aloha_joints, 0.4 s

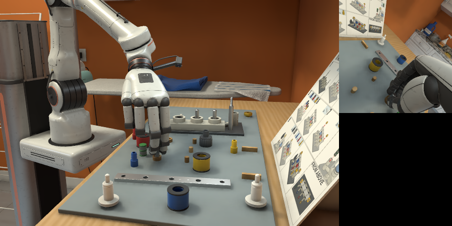R joints 12 -4 123 -59 38 62, 571 -188 46, 8 -9 -99, 66 -74 12, 2, tips 21 53 177, 34 76 178, 9 77 178, -14 57 94, -30 56 84. Torso joints 368. Base. Camera 957 -792 320, -48 84 -26, 87 50 -1
[0.208, -0.069, 2.147, -1.026, 0.662, 1.084, 0.02, 0.021, 0.053, 0.177, 0.034, 0.076, 0.178, 0.009, 0.077, 0.178, -0.014, 0.057, 0.094, -0.030, 0.056, 0.084, 0.368, 0.000, 0.000, 0.000]

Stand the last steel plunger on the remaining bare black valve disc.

[0.197, -0.105, 2.121, -0.973, 0.714, 0.990, 0.00, 0.022, 0.062, 0.174, 0.033, 0.074, 0.177, 0.009, 0.075, 0.176, -0.014, 0.057, 0.087, -0.029, 0.057, 0.078, 0.368, 0.000, 0.000, 0.000]
